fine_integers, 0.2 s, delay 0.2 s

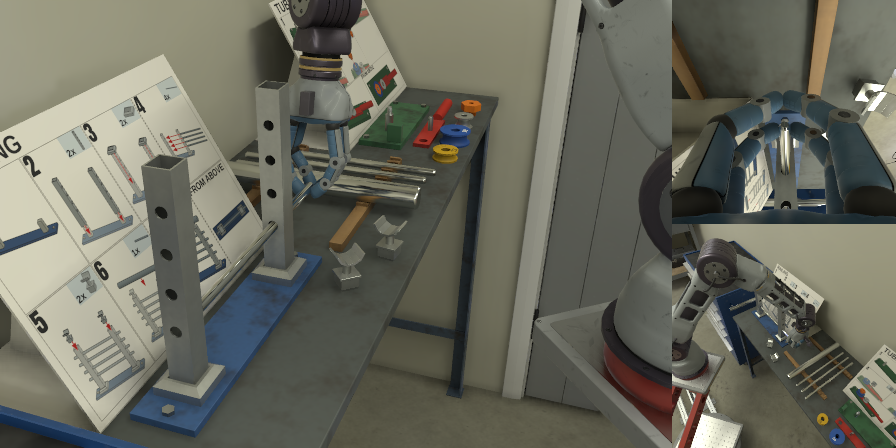R 525 -473 88, 14 16 -98, -77 63 0, 0, tips 18 -7 146, 18 6 146, -18 12 147, -18 -11 147. Base. Camera 819 445 539, -30 -83 -47, -94 34 0
52475,-47251,8833,-12608,26568,1326,0,1792,-702,14642,1842,602,14606,-1842,1183,14736,-1842,-1107,14696,0,0,0

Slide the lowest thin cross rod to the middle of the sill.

52825,-46863,8823,-12587,26552,1348,0,1794,-473,14558,1842,254,14437,-1842,372,14432,-1842,-311,14401,10,10,-2
